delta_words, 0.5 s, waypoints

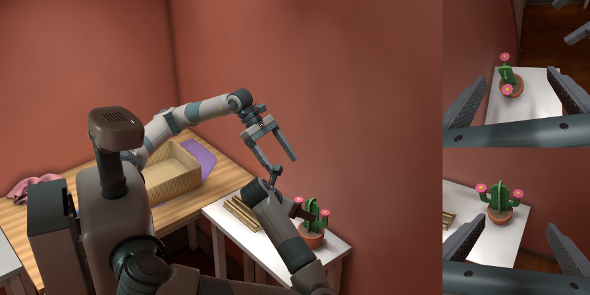R 172 1087 1274, 49 69 53, 73 0 -68, 100. L 148 1052 1462, 53 70 -48, -68 1 -74, 100. Base. Camera 1372, -3 55 83, 100 6 0

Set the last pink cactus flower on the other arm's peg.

R right 0 tipaway 0 L left 1 up 2 away 2 tipaway 0 B500500500
